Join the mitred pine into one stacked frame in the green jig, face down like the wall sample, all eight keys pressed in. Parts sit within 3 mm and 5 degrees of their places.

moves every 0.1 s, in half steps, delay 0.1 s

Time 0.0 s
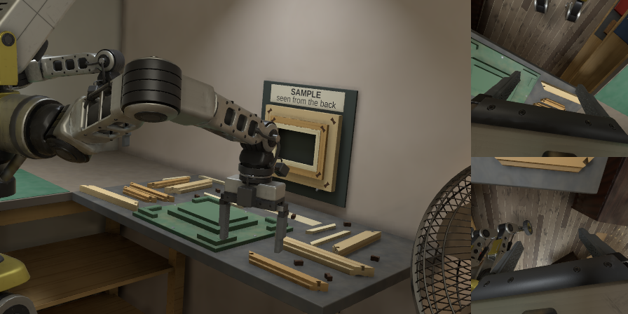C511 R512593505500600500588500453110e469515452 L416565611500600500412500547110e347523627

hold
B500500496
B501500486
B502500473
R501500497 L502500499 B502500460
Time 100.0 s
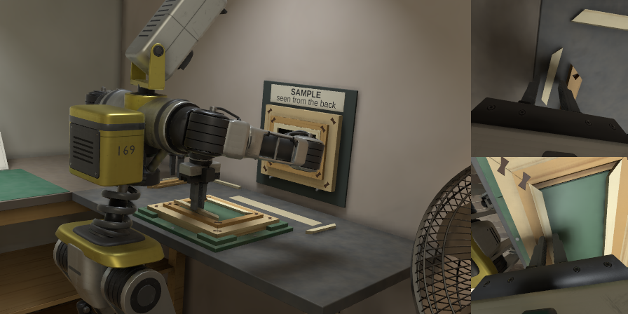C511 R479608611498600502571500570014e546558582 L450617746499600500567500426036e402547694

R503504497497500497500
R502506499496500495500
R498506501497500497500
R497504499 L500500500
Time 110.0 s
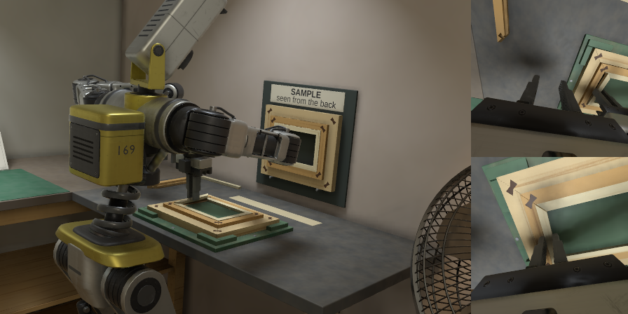C511 R474607637504600504571500429014e533558596 L451588675500600500570500429039e380538688

R499510498492500509500
R501508502494500506500
R501504502
hold
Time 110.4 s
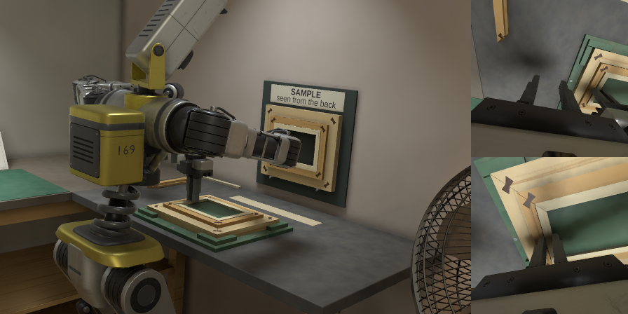C511 R474609636500600499571500429014e534559596 L451588674500600500570500429039e380538688

R500502500
hold
hold
R500500500500500500512
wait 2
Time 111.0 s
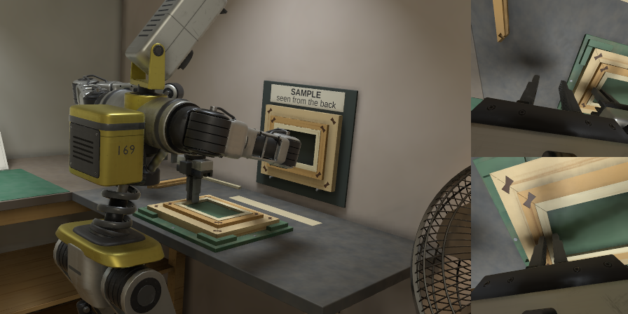C511 R474609636500600499571500429019e533560596 L451588675500600500570500429039e380538688

hold
R500498500
R500486500
R503474497500500500534
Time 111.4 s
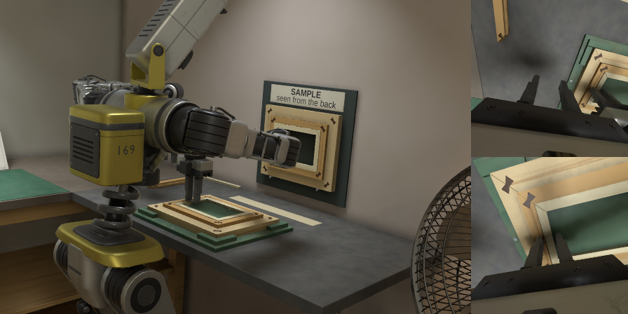C511 R474609636500600499571500429026e533559596 L451588675500600500570500429039e380538688

R515474487
R531480471
R551476450e555484454
R569468432
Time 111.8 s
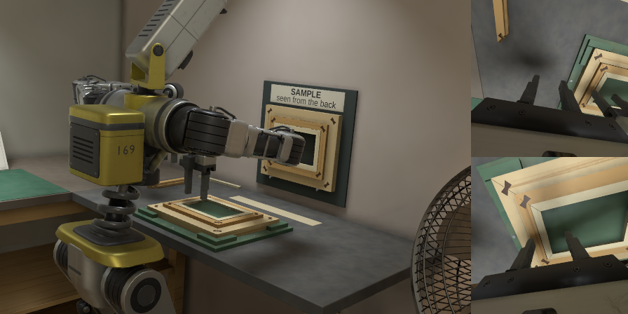C511 R477604633500600499571500429060e537557593 L451588675500600500570500429039e380538688

R582464422
R589462416
R592464412e570468382
R591468410e558454371
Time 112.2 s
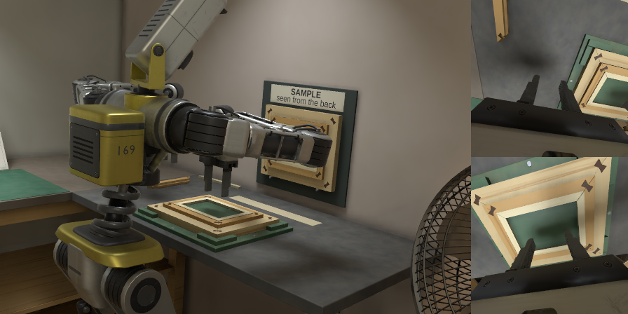C511 R494596617500600500571500429060e552553575 L451588675500600500570500429039e380538688

R591470410e544460358
R592472412
R592476412
R590480413
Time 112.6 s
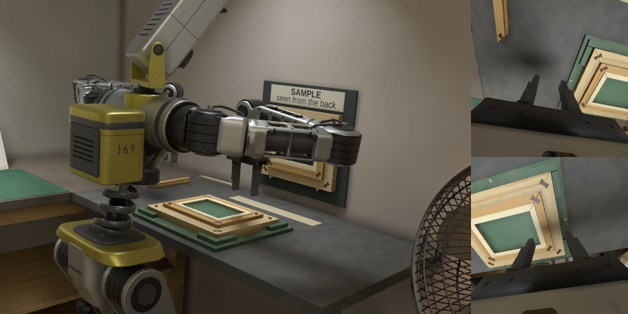C511 R513590597500600500571500429060e561546544 L451588675500600500570500429039e380538688

R582484420
R572486429
R553490448
R533496466
